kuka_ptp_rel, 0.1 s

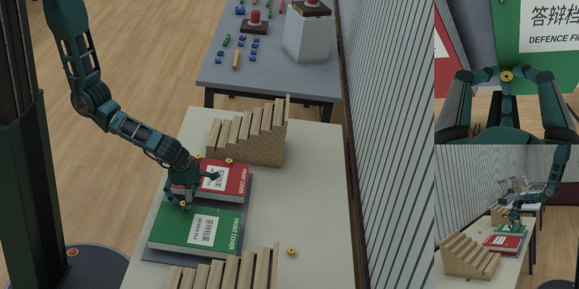R joints 19 6 74 40 -74 94, 421 -45 820, 0 0 -100, -54 -84 0, 29, tips 0 -24 152, 19 11 152, -19 11 152. Torso joints 832. Base. Camera 655 -1265 1900, -10 82 -57, 99 16 6

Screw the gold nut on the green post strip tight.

PTP_REL {A1 -0.29, A2 2.73, A3 -3.80, A4 -1.45, A5 -5.99, A6 -9.13}
GRIP(31.9)
SET_thumb({thumb_x 0.0, thumb_y -1.3, thumb_z 0.1})
